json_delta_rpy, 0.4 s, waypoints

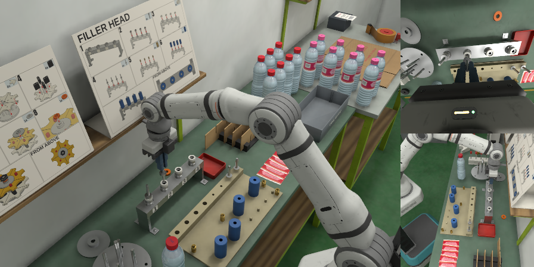R 462 -482 206, 0 0 -100, -79 -61 0, 7. Base. Camera 589 449 1084, -21 -75 -63, -96 27 -1

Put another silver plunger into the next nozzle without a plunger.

{"arm": {"position": {"x": -0.4, "y": -0.1, "z": -28.0}, "grip": 0.00}}
